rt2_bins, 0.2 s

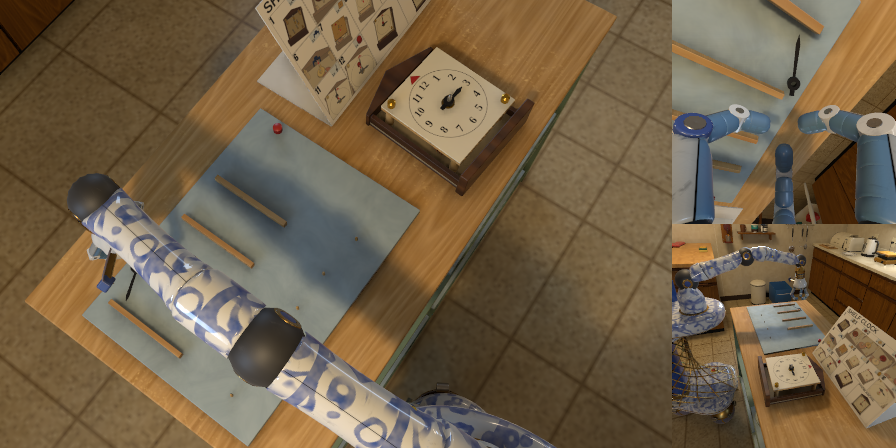R 732 -15 110, 11 0 -99, 99 -5 11, 30, tips 0 -23 133, 20 11 133, -20 11 133. Base. Camera 206 85 1213, 22 -28 -93, -82 -57 -3

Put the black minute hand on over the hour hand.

0 138 140 101 128 127 129 201 128 128 128 128 128 128 128 128 128 128 128 128
